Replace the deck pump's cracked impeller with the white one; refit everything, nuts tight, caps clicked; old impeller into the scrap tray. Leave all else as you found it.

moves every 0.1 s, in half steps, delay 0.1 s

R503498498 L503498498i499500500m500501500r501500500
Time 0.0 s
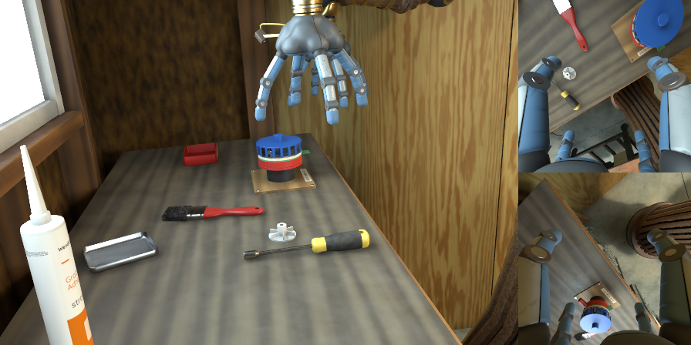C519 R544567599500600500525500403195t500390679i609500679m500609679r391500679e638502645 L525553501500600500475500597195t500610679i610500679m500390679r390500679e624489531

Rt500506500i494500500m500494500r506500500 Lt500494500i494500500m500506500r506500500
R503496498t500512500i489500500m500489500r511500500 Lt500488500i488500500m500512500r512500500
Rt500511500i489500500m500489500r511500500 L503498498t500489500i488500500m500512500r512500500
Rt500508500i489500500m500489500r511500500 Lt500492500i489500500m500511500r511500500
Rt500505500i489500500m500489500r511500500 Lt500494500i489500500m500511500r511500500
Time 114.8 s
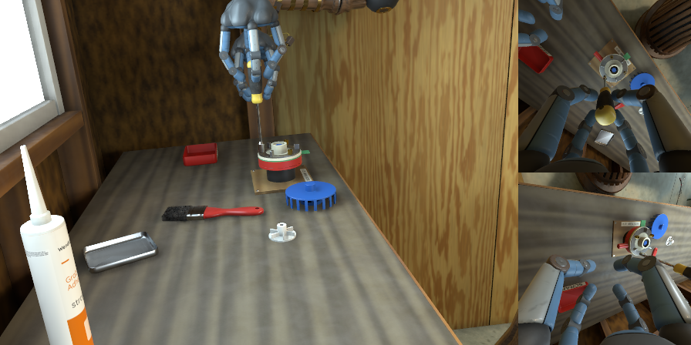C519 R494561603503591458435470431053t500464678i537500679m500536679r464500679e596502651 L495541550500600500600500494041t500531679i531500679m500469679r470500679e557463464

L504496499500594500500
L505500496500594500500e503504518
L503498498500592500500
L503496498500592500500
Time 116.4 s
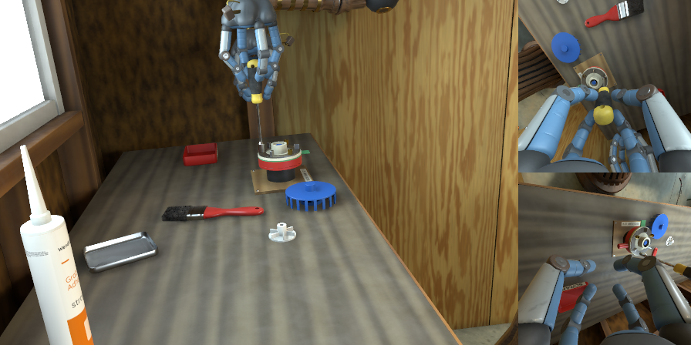C519 R494561603503591458435469431053t500464678i537500679m500536679r464500679e596502651 L495541550500600500405501469041t500531679i531500679m500469679r470500679e557464464

L503496498501592502500
L503498498501584502500t500496500i495500500m500505500r506500500e504504512
L503498498500550500500t500496500i495500500m500505500r504500500
L503498498500506500500t500499500i498500499m500502499r502500499
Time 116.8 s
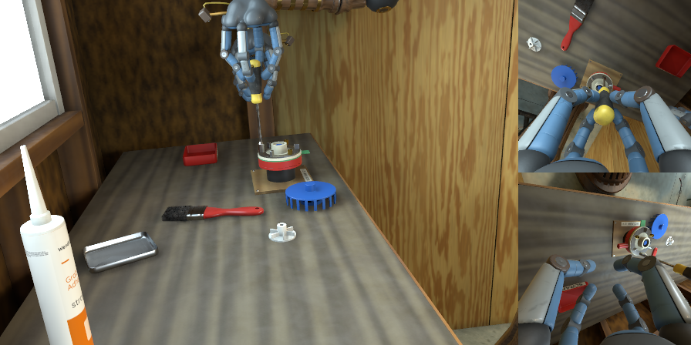C519 R494561603503591458435469431053t500464678i537500679m500536679r464500679e596502651 L495540550500600500406500533032t500526679i526500679m500474679r475500679e557464464

L505500496500458500500t500495498i492500496m500508496r508500496
L505498496500422503500t500491495i486500492m500515492r515500492
L505498496501408502500t500485492i480499489m500521488r521500488e499500513
L503496498500406500500i480499489m500521488r521500488
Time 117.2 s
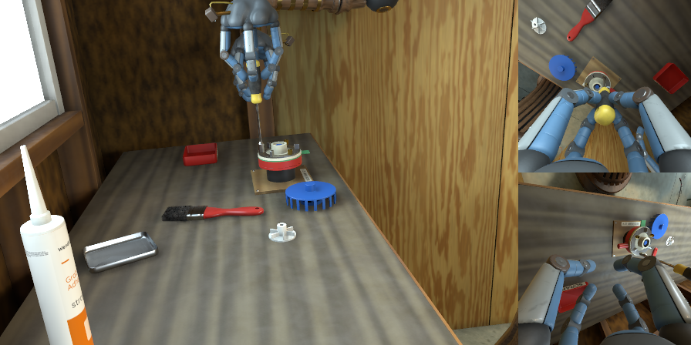C519 R494561603503591458435470431053t500464678i537500679m500536679r464500679e596502651 L495541550500600500400500496027t500524678i523501677m500477678r478500678e557464464

L503494498500406500500
L504496499500406500500r520500489e504500522
L503496498500408500500
L503496498500408500500
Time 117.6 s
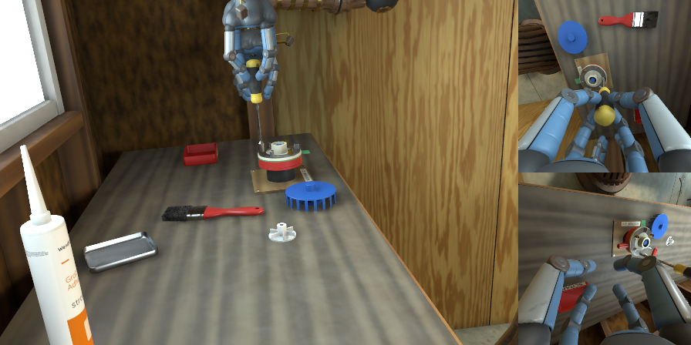C519 R494561603503591458435469431053t500464678i537500679m500536679r464500679e596502651 L495541550500600500434500425026t500523678i522501677m500477677r479500677e557463464

L505498496500406500500e505502514
L505498496500406500500
L503498498500408500500
L504498499500408500500e506500518
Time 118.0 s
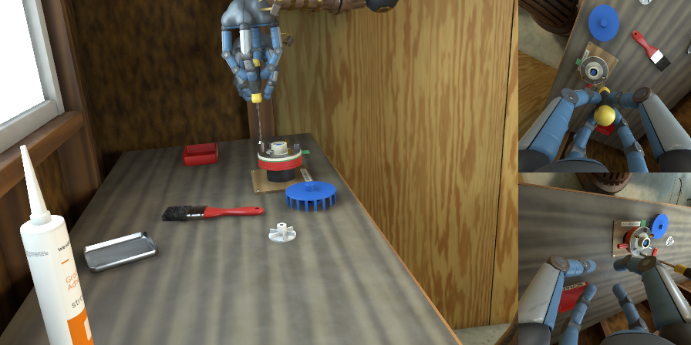C519 R494561603503591458435470431053t500464678i537500679m500536679r464500679e596502651 L495541550500600500499500400026t500523678i522501677m500477677r479500677e557464465

L505498496500406500500
L505496496500406500500
Re490500497 L503496498500408500500e503502515
L503496498501408502500
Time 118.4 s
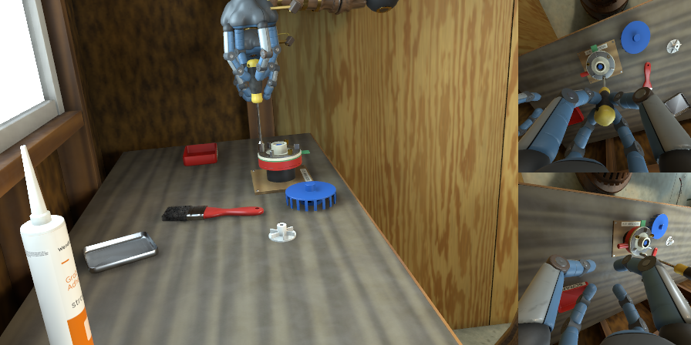C519 R494561603503591458435470431053t500464678i537500679m500536679r464500679e596502651 L495541550500600499565499424026t500523678i522501677m500477677r479500677e557463465

L503496498501406502500
L505498496500406500500e505500516
L505498496500408500500
L504496499501408502500
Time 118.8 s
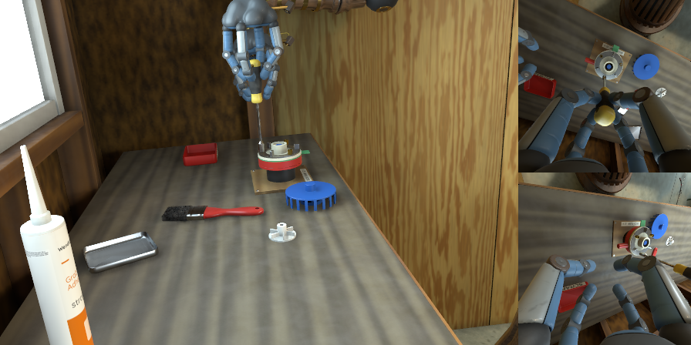C519 R494561603503591458435470431053t500464678i537500679m500536679r464500679e596502651 L495541550500600499599500485026t500523677i522501677m500477677r479500677e557462465

Re493500498 L503498498501406502500e503504515
L503498498502406499500
L503496498500408500500
L505496496500408500500e504498512
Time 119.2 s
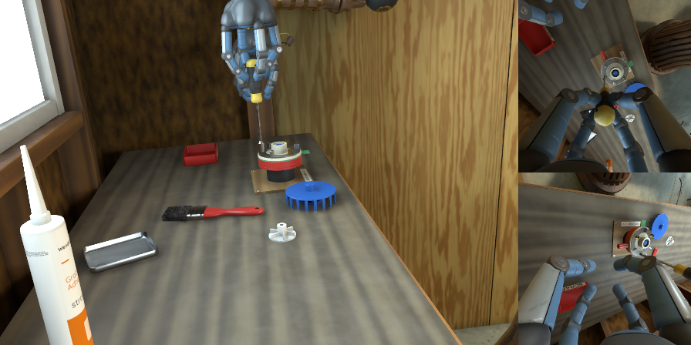C519 R494561603503591458435470431053t500464678i537500679m500536679r464500679e596501651 L495541550501600499585500553026t500523678i522501677m500477677r479500677e557463465

L505498496501406502500
L503496498501406502500
L505496496500408500500e503504515
L505498496500408500500t500493496i490499495m500511495r510501495
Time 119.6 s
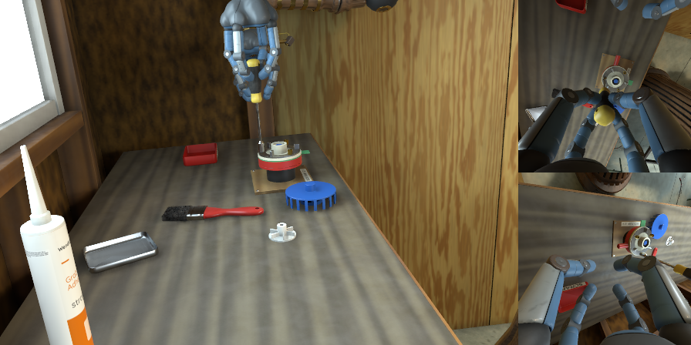C519 R494561603503591458435470431053t500464678i537500679m500536679r464500679e596501651 L495541550501600500529500596026t500523678i522501677m500477677r479500677e557462465

L503498498500406500500t500499500i499500500m500501500r501500500e503500518
L503498498500418500500t500501500i501500500m500499500r499500500
L503498498500454503500t500501500i501500500m500498500r499500500
Lt500502499i502500499m500498499r498500499
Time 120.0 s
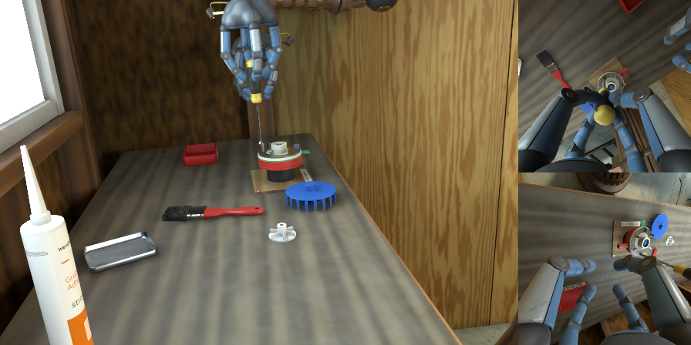C519 R494561603503591458435469431053t500464678i537500679m500536679r464500679e596502651 L495541550500600500474500596030t500525678i524501678m500475678r477500678e557461465

L505498496500500500500t500503499i502500499m500498499r498500499
Lt500503500i503500500m500497500r497500500
Lr496500500
L504496499500514500500t500502501i503500501m500497501r495500501
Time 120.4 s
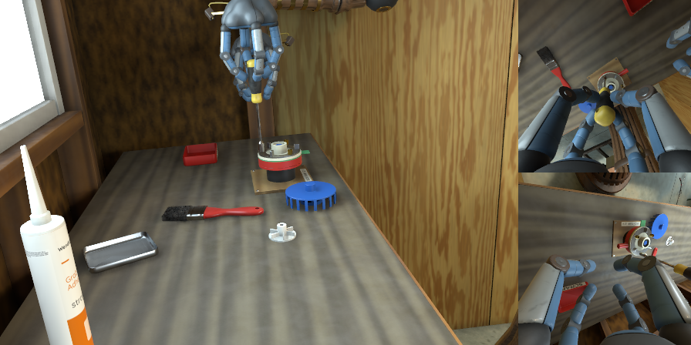C519 R494561603503591458435470431053t500464678i537500679m500536679r464500679e596502651 L495541550500600500473500596036t500528678i527501677m500473678r474500677e557462465

L504496499500552500500i503499501m500497501
L503498498500582500500t500502501r497500501e506504515
Re491506491 L505500496500592500500i502499501
L505498496500592500500
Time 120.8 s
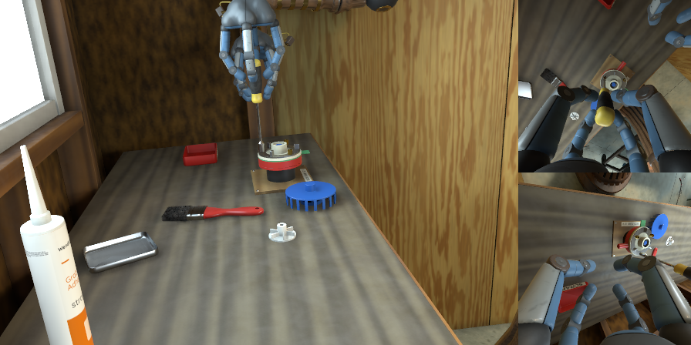C519 R494561603503591458435470431053t500464678i537500679m500536679r464500679e596502651 L495541550500600500526500597040t500530679i529500678m500470678r470500678e557461465

L505498496500594500500
Re492500496 L503498498500594500500e503504515
L503498498500592500500
L503496498500592500500
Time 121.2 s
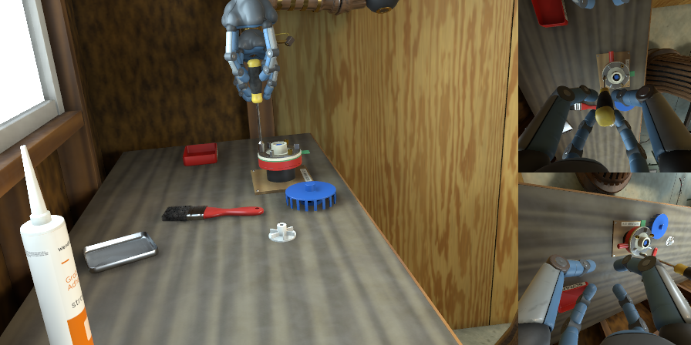C519 R494561603503591458435470431053t500464678i537500679m500536679r464500679e596502651 L495541550500600499583500556041t500530679i530500679m500470678r470500678e557462465

L505498496502594499500e504506512
L503498498502594499500
L503496498501592502500
L504498499500592500500e506504518
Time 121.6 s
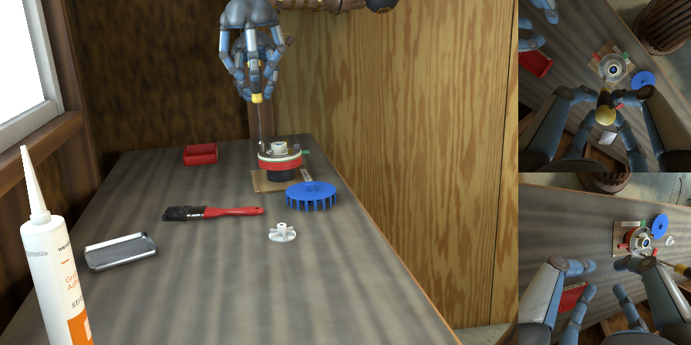C519 R494561603503591458435470431053t500464678i537500679m500536679r464500679e596503651 L495541550500600500599500488041t500530679i530500679m500470678r470500678e557463464

L503498498500594500500
L503498498500594500500
L505500496500592500500e505500514
L505498496501592502500
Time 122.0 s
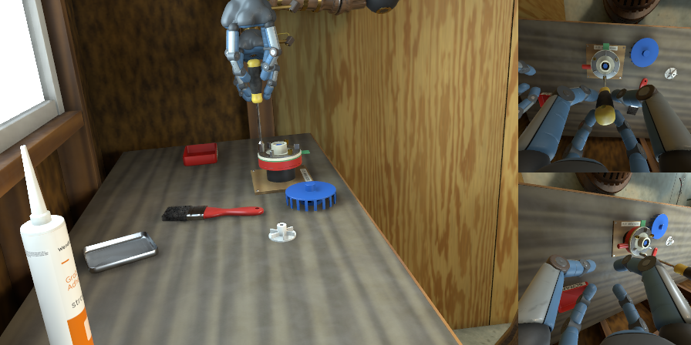C519 R494561603503591458435469431053t500464678i537500679m500536679r464500679e596502651 L495541550501600500567499426041t500530679i530500679m500470678r470500678e557463465

L503496498501594502500
L505498496500594500500
L504496499498592501500e504502522
L503498498498592501500
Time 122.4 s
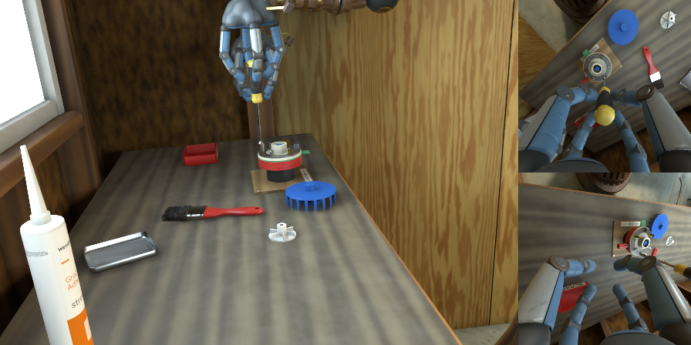C519 R494561603503591458435470430053t500464678i537500679m500536679r464500679e596503651 L495541550500600500502500400041t500530679i530500679m500470678r470500678e557463464

L504496499500594500500
L503498498500594500500e505502514
L505500496500592500500
L505496496500592500500
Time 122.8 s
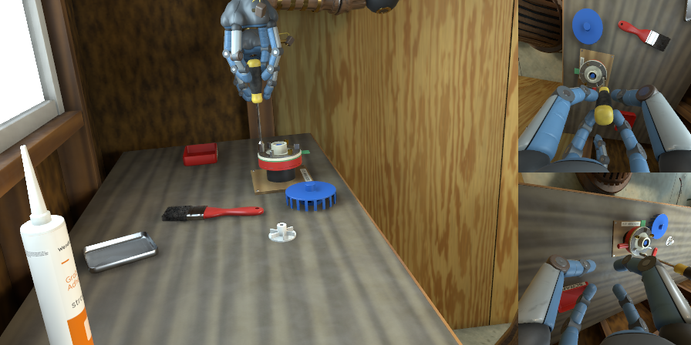C519 R494561603503591458435469431053t500464678i537500679m500536679r464500679e596502651 L495540550500600500436500423041t500530679i530500679m500470678r470500678e557463465

L505498496501594502500e501504512
L503498498501594502500
L503498498500592500500t500499500i499500500
L503498498500592500500t500495500i495500500m500504500r504500500e505504516
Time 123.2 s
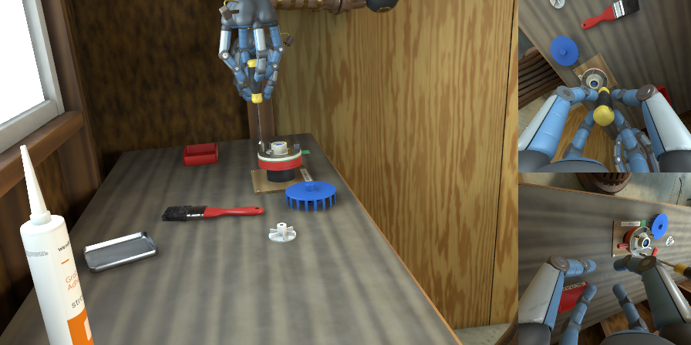C519 R494561603503591458435470431053t500464678i537500679m500536679r464500679e596502651 L495541550500600500401500484041t500530679i530500679m500470678r470500678e557464464

L503496498500594500500
L503496498500576500500t500495500i495500500m500504500r504500500
L506498498501538502500t500496500i496500500m500504500r504500500
L505498496501490502500t500498499i497500499m500502499r502500499
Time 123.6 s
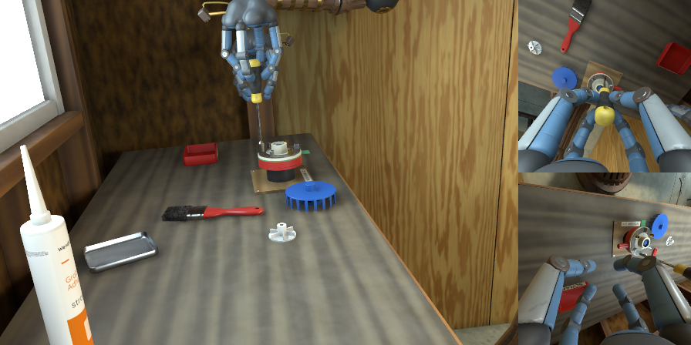C519 R494561603503591458435470431053t500464678i537500679m500536679r464500679e596502651 L495541550500600500406500535032t500525679i525500679m500473679r474500679e557464465

L505498496500444500500t500493496i489500494m500511494r511500494e505498514
L503500498500416500500t500487493i481500489m500519489r519500490
L502498499500406500500t500486492i478500487m500522488r521500488
L503496498500406500500m500521489e505500516
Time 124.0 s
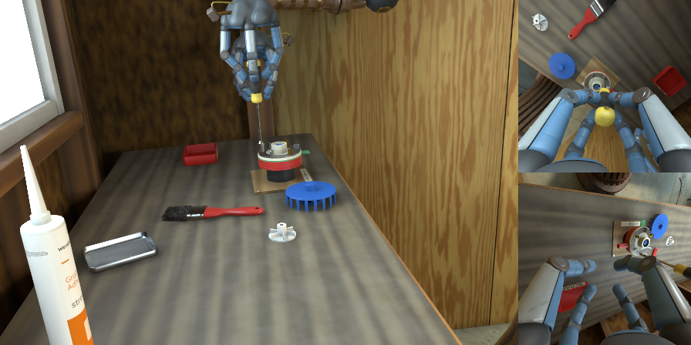C519 R494561603503591458435470431053t500464678i537500679m500536679r464500679e596502651 L495541550500600500400500491028t500523678i523500678m501476677r476500677e557464464

L506496498500406500500i480499488m499520489r520501489
L505496496500406500500
L503496498500408500500e506500518
L503496498500408500500
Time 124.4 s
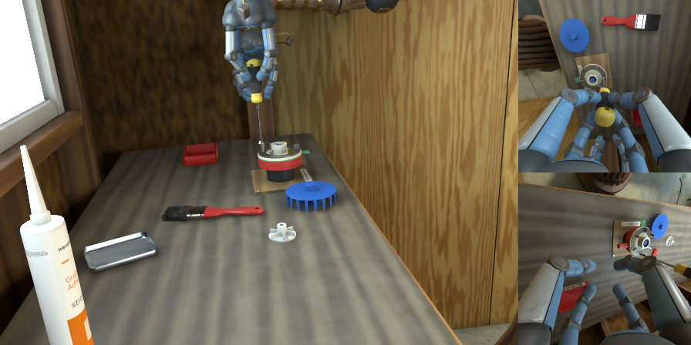C519 R494561603503591458435470431053t500464678i537500679m500536679r464500679e596502651 L495541550500600500438500422027t500523677i523501677m501476677r476499677e557463464

L503496498500406500500
L505498496500406500500e503502518
L505498496500406500500
L503496498500408500500i480498489r520502489
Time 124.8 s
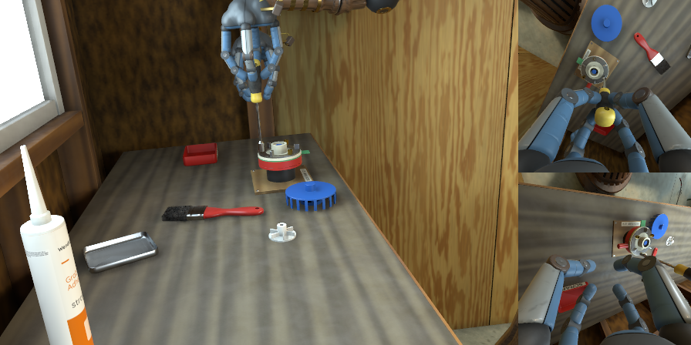C519 R494562603503591458435470431053t500464678i537500679m500536679r464500679e596503651 L495541550500600499496499400027t500523677i523501677m501476677r476499677e557463465

L503498498500408500500e506500515
L506498498501406502500
L506496498501406502500
L505498496500406500500e504502519
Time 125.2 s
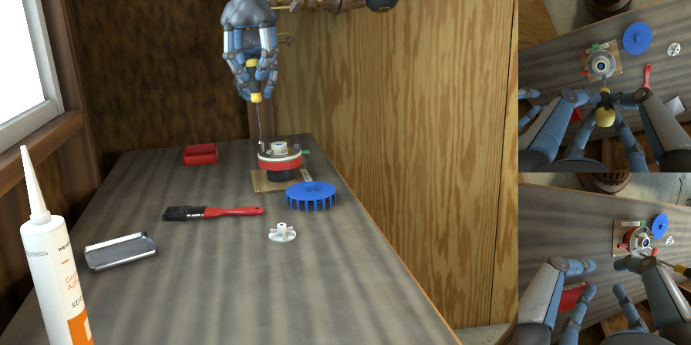C519 R494561603503591458435469431053t500464678i537500679m500536679r464500679e596502651 L495541550500600499569500428027t500523677i523500677m500476677r476500677e557463464

L503498498500406500500
L502496499500408500500
Re492502496 L503498498500408500500e503504515
L505498496501406502500i480497489r520503489
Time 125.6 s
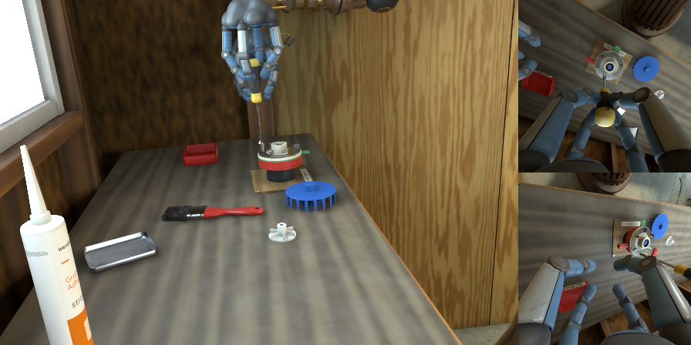C519 R494562603503591458435469431053t500464678i537500679m500536679r464500679e596502651 L495541550501600499600499490027t500523677i523500677m500476677r476500677e557463466

L505496496501406502500
L503496498501408502500e504500512
L503496498501408502500
L503496498500406500500
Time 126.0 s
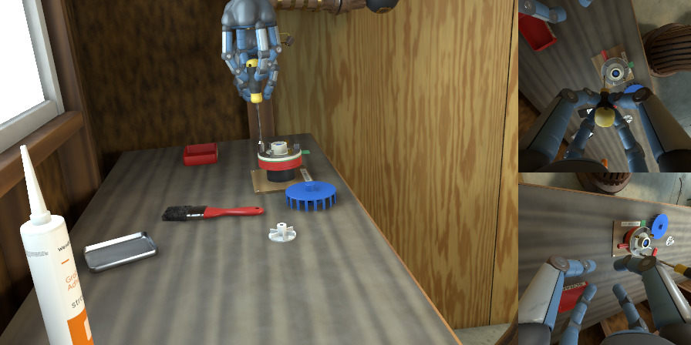C519 R494561603503591458435470430053t500464678i537500679m500536679r464500679e596503651 L495541550500600500582500558027t500523677i523500678m500476677r476500677e557462465

L505498496500406500500e503500515
L503498498501408502500
L503496498501408502500t500489494i483497491m499517491r517502491
L505496496500406500500t500495498i493499497m500507497r507501497e503502518
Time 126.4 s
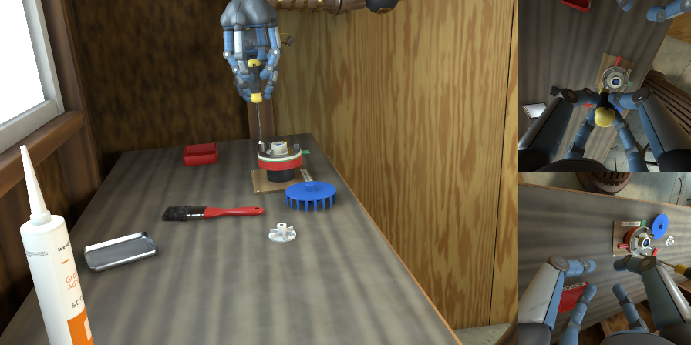C519 R494561603503591458435470431053t500464678i537500679m500536679r464500679e596503651 L495541550500600500532500595027t500523677i523500678m500476677r476500677e557462465

L505498496500406500500t500501500i501500500m500499500r499500500
L503498498501428502500t500501500
L505498496500466500500t500502500i501500500m500499500r499500500
L505498496500492500500i502500500m500498500r498500500
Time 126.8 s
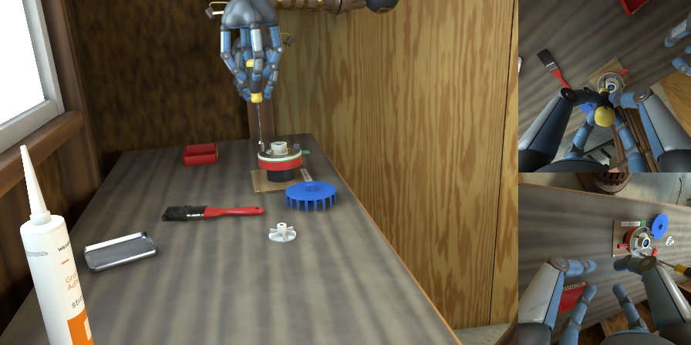C519 R494561603503591458435469431053t500464678i537500679m500536679r464500679e596503651 L495541550501600500473500596032t500525678i525500678m500474678r474500678e557462465

Lt500502499i502500499m500498499
Li502500499r498500499
L503498498500516500500t500503500i503500500m500499500r499500500
L505498496500552500500t500503501i503500501m500498501r498500501e503500520
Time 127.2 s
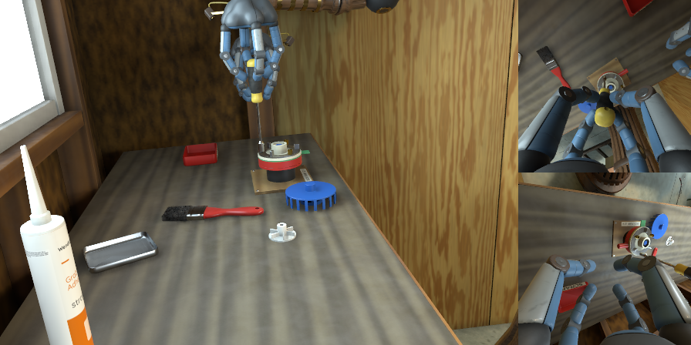C519 R494561603503591458435470431053t500464678i537500679m500536679r464500679e596503651 L495541550500600500477500597035t500527677i527500677m500472677r472500677e557462465

L506498498500582500500t500503501i503500501
L504496499501592502500t500502501m500498501r498500501
L503498498501592502500e502506516
L504498495500592500500i501500501
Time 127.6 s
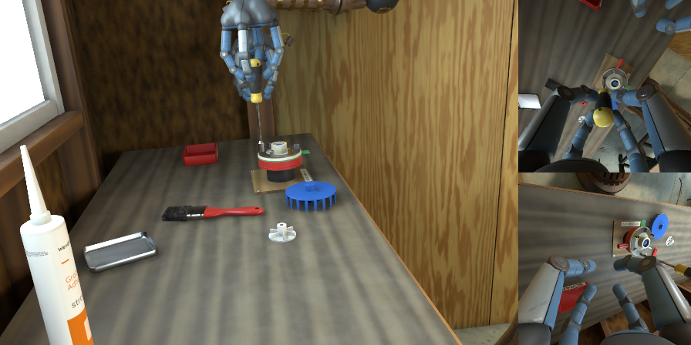C519 R494561603503591458435470431053t500464678i537500679m500536679r464500679e596502651 L495541550500600500542500591040t500530678i530500678m500470678r470500679e557462464

L503498498500594500500
L503500498500594500500e504504519
L503498498500594500500
L503494498500592500500
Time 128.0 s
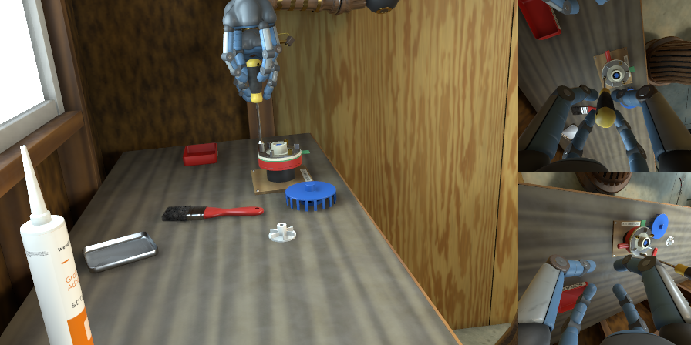C519 R494562603503591458435470431053t500464678i537500679m500536679r464500679e596503651 L495541550500600500591500541041t500530679i531500679m500470678r470500679e557462465

L506496498500592500500e505506514
L505498496500594500500
L503498498500594500500e506504515
L504500499500592500500
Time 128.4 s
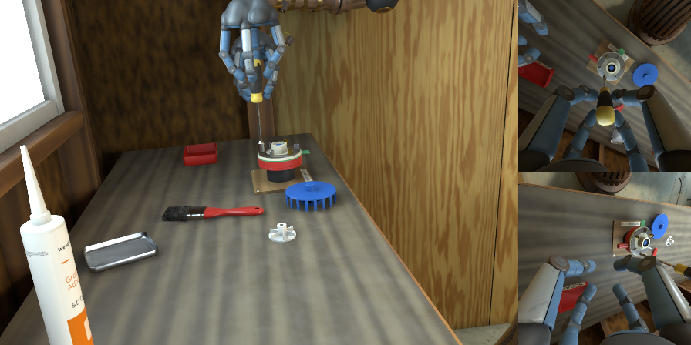C519 R494561603503591458435470431053t500464678i537500679m500536679r464500679e596503651 L495541550500600500596500471041t500530679i531500679m500470678r470500679e557463465

L503496498500592500500
L505498496500592500500e503502515
L503498498501592502500
L503496498501594502500
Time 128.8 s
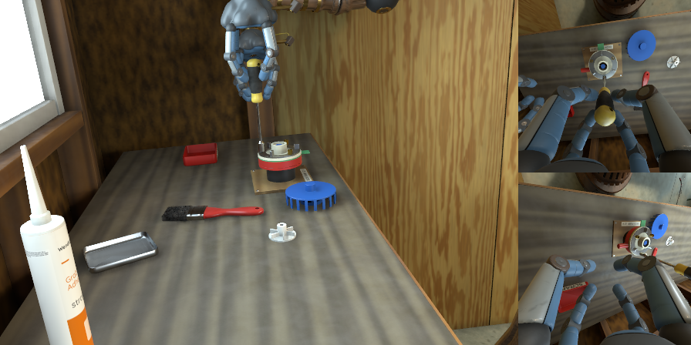C519 R494561603503591458435469431053t500464678i537500679m500536679r464500679e596502651 L495540550500600500554500416041t500530679i531500679m500470678r470500679e557463464

L505498496500594500500e503506518
L503498498500592500500
L504498499500592500500
L506498498500594500500e505502514
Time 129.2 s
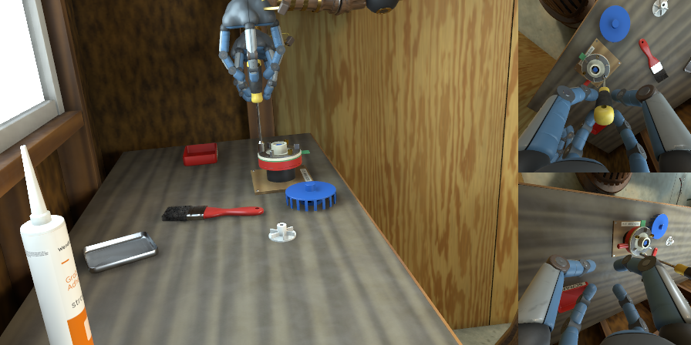C519 R494561603503591458435470431053t500464678i537500679m500536679r464500679e596503651 L495541550500600500494500400041t500530679i531500679m500470678r470500679e557463464

L505498496501594502500
L502496496501592502500
L505500496498592501500e504504519
L504498499498594501500
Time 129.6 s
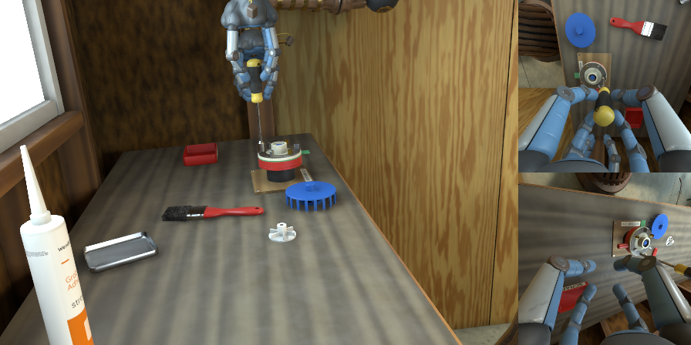C519 R494561603503591458435470431053t500464678i537500679m500536679r464500679e596502651 L495541550500600500424500435041t500530679i531500679m500470678r470500679e557463464

L504496499500594500500
L503496498500592500500t500499500i498500499r501500500e505502514
L503498498501592502500t500496500i494500499m500504500r505500500
L503498498501592502500t500496500i495500500
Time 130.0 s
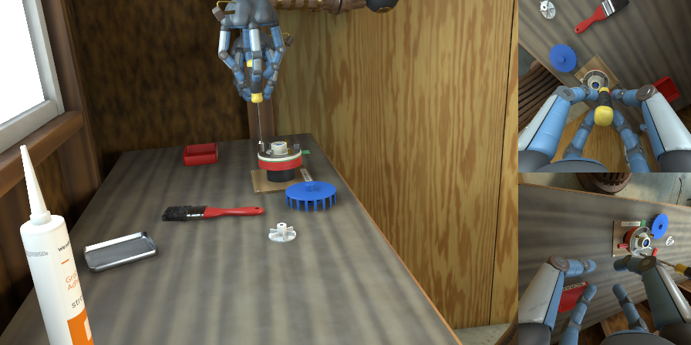C519 R494561603503591458435469431053t500464678i537500679m500536679r464500679e596502651 L495540550500600500400500501039t500529679i529500679m500470678r471500679e557464464

L504498495500576500500t500496500i496500500r505500500e503504518
L505498496500538500500t500496500i496500500m500504500r504500500
L504498499500492500500t500499500i498500499m500501500r501500499
L503498498500444500500t500496498i491500496m500507497r508500496
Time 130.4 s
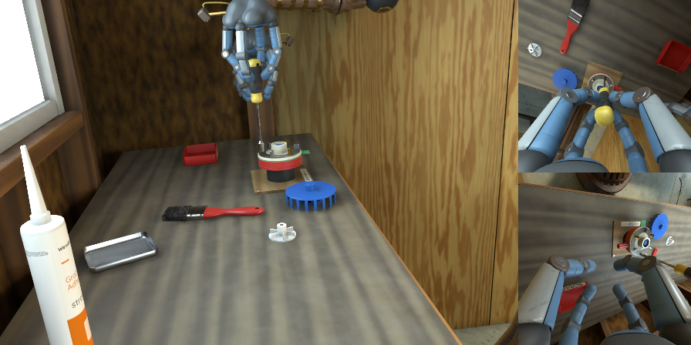C519 R494561603503591458435470431053t500464678i537500679m500536679r464500679e596502651 L495541550500600500405500530030t500525679i525500679m500475679r475500679e557464465

L503498498500416500500t500490494i483500491m500515492r517500491e505502516
L505498496500408500500t500486492i477500487m500521488r523500487
L505496496501406502500m500519489
L503496498501406502500r521500488e502500516
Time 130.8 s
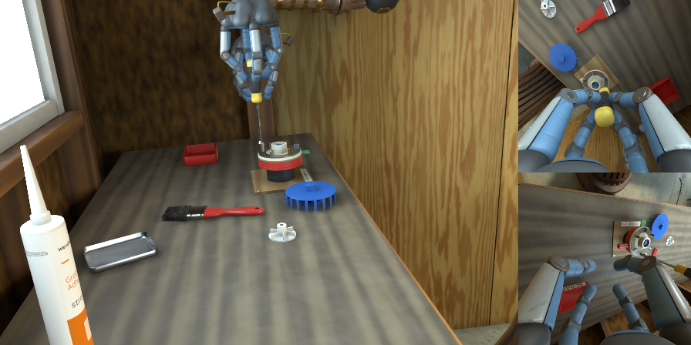C519 R494561603503591458435470431053t500464678i537500679m500536679r464500679e596503651 L495541550500600500407500464026t500523677i524500678m501477677r476500678e557464464

L503496498500406500500m499518490
L504496499500406500500
L504496499500408500500e506500515
L503496498500408500500
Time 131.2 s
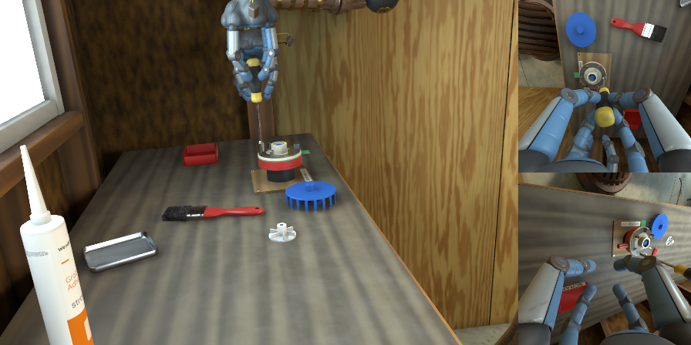C519 R494561603503591458435470431053t500464678i537500679m500536679r464500679e596502651 L495541550500600500453500412026t500523677i524500678m500477677r476500678e557463464

L503496498500406500500
L505498496500406500500e505502516
L505498496500408500500
L503498498501408502500e504500512
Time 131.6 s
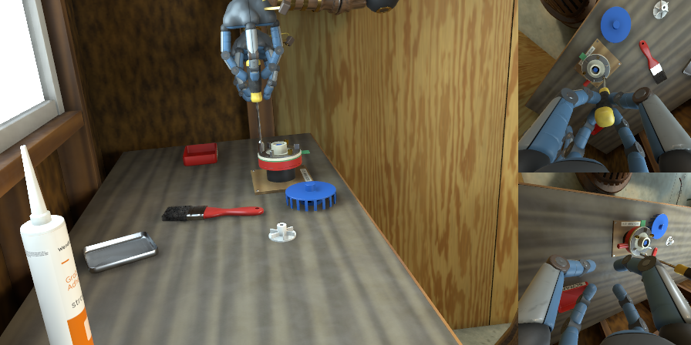C519 R494561603503591458435469431053t500464678i537500679m500536679r464500679e596502651 L495541550500600499522499403026t500523677i524500678m500477677r476500678e557463465

L503498498501406502500
L503496498500406500500
L505496496502408499500e502502516
L505498496501408502500
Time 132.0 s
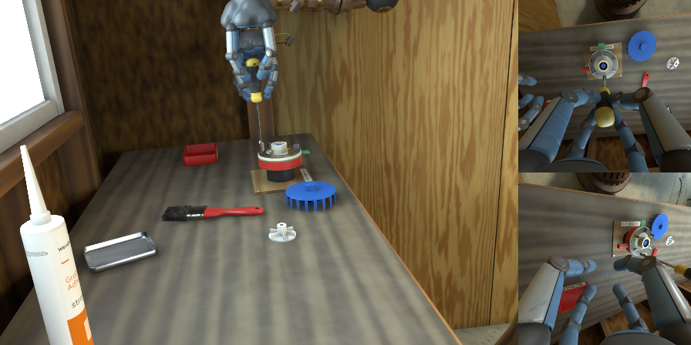C519 R494562603503591458435470431053t500464678i537500679m500536679r464500679e596503651 L495541550500600499581499441026t500523677i524500678m500477677r476500678e557463465

L503496498500406500500
L503496498500406500500e506498518
L505498496501406502500
L505498496501408502500
